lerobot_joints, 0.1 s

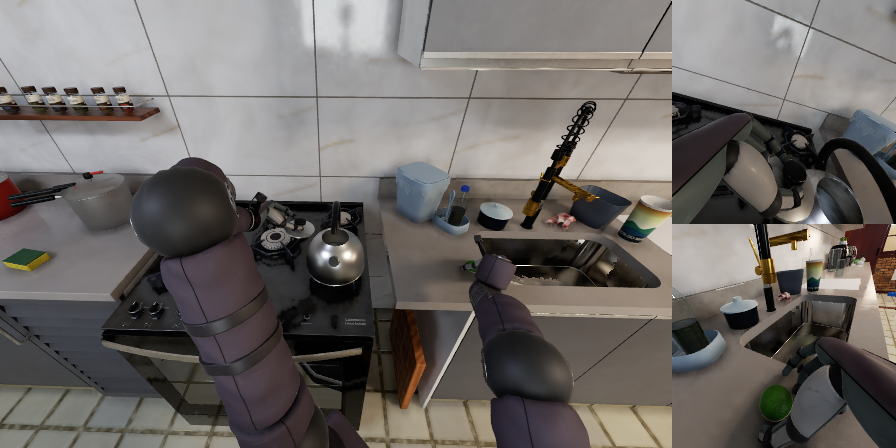R joints -46 78 -35 67 -62 7 144, 817 203 14, 33 55 -77, 86 -51 0, 49, tips 15 -3 140, 15 86 140, 7 35 79, -9 32 70, -22 32 63. L joints 106 -1 37 104 74 44 -41, 395 622 186, 71 -38 -59, -46 -89 0, 17, tips 16 -16 139, 15 -57 140, 7 -37 66, -9 -36 57, -23 -36 52. Torso joints 540. Camera 32 66 679, 54 58 -61, 73 -69 0
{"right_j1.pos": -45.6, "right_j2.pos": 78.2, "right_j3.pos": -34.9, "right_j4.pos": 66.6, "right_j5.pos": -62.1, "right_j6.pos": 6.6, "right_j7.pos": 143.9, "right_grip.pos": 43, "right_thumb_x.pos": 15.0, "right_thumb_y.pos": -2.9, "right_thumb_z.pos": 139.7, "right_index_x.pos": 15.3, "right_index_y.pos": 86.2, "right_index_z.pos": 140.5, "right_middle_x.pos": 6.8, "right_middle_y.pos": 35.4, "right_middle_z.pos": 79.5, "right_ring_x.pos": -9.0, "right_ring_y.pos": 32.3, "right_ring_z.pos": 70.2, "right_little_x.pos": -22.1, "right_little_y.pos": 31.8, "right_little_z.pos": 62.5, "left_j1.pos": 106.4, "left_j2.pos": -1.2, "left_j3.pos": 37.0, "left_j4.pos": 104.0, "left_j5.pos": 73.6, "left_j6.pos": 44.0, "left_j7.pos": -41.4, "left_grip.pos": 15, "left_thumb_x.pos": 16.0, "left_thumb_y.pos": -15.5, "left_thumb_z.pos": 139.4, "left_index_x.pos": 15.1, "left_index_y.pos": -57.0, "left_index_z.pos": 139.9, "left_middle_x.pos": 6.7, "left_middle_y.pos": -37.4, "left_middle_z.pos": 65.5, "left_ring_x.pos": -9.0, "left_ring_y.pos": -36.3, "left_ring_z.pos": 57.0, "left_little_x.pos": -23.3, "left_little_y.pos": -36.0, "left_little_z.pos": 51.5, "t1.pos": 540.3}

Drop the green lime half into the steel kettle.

{"right_j1.pos": -45.1, "right_j2.pos": 78.7, "right_j3.pos": -34.4, "right_j4.pos": 65.7, "right_j5.pos": -61.9, "right_j6.pos": 7.1, "right_j7.pos": 143.6, "right_grip.pos": 43, "right_thumb_x.pos": 15.0, "right_thumb_y.pos": -2.8, "right_thumb_z.pos": 139.7, "right_index_x.pos": 15.4, "right_index_y.pos": 86.5, "right_index_z.pos": 140.6, "right_middle_x.pos": 6.8, "right_middle_y.pos": 35.5, "right_middle_z.pos": 79.5, "right_ring_x.pos": -8.9, "right_ring_y.pos": 32.3, "right_ring_z.pos": 70.3, "right_little_x.pos": -22.1, "right_little_y.pos": 31.8, "right_little_z.pos": 62.6, "left_j1.pos": 106.4, "left_j2.pos": -1.1, "left_j3.pos": 37.0, "left_j4.pos": 104.0, "left_j5.pos": 73.5, "left_j6.pos": 44.0, "left_j7.pos": -41.4, "left_grip.pos": 1, "left_thumb_x.pos": 17.0, "left_thumb_y.pos": -25.6, "left_thumb_z.pos": 137.7, "left_index_x.pos": 16.3, "left_index_y.pos": -48.0, "left_index_z.pos": 136.5, "left_middle_x.pos": 6.7, "left_middle_y.pos": -37.4, "left_middle_z.pos": 65.4, "left_ring_x.pos": -9.0, "left_ring_y.pos": -35.9, "left_ring_z.pos": 57.3, "left_little_x.pos": -23.3, "left_little_y.pos": -36.1, "left_little_z.pos": 51.5, "t1.pos": 540.4}
